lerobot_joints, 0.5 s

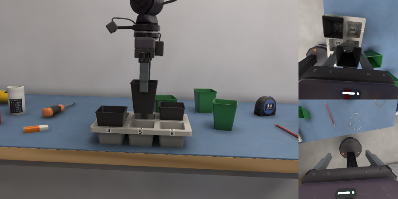R joints 147 8 -102 94 -84 56 173, 376 21 342, 0 0 -100, 0 -100 0, 110. L joints -32 137 -8 80 -46 46 25, 473 557 135, 0 0 -100, 100 8 0, 68. Torso joints 666. Camera -223 453 247, 97 13 -21, 14 -99 3
{"right_j1.pos": 146.9, "right_j2.pos": 8.4, "right_j3.pos": -102.2, "right_j4.pos": 94.4, "right_j5.pos": -83.9, "right_j6.pos": 55.7, "right_j7.pos": 172.8, "right_grip.pos": 100, "left_j1.pos": -31.9, "left_j2.pos": 137.4, "left_j3.pos": -7.8, "left_j4.pos": 79.9, "left_j5.pos": -45.6, "left_j6.pos": 45.9, "left_j7.pos": 25.4, "left_grip.pos": 62, "t1.pos": 666.1}

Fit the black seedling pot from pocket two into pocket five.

{"right_j1.pos": 146.8, "right_j2.pos": 8.3, "right_j3.pos": -102.4, "right_j4.pos": 94.2, "right_j5.pos": -83.9, "right_j6.pos": 55.7, "right_j7.pos": 172.5, "right_grip.pos": 100, "left_j1.pos": -17.9, "left_j2.pos": 132.0, "left_j3.pos": -13.7, "left_j4.pos": 91.6, "left_j5.pos": -51.8, "left_j6.pos": 38.4, "left_j7.pos": 21.7, "left_grip.pos": 58, "t1.pos": 665.8}
